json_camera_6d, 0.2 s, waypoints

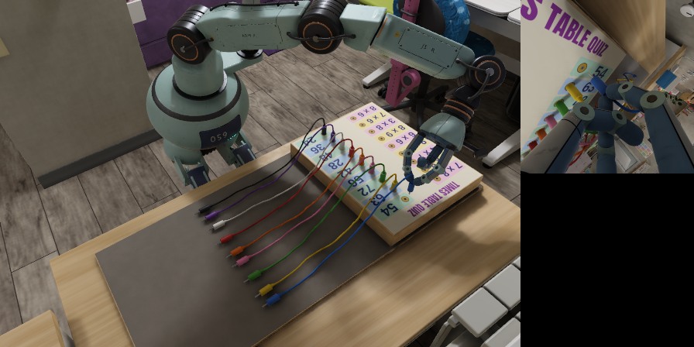R 337 10 885, -50 86 14, -52 -17 -84, 14, tips 0 28 102, 8 2 145, -8 2 145. Base. Camera 780, -7 -69 -72
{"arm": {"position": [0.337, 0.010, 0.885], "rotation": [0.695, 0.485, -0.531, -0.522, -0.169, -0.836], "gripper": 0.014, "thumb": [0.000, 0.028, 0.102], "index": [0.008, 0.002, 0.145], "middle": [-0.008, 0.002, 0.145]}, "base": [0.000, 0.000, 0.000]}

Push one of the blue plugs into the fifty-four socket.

{"arm": {"position": [0.337, 0.012, 0.889], "rotation": [0.694, 0.486, -0.532, -0.516, -0.180, -0.838], "gripper": 0.000, "thumb": [0.000, 0.028, 0.102], "index": [-0.003, 0.002, 0.140], "middle": [0.004, 0.002, 0.140]}, "base": [0.000, 0.000, 0.000]}
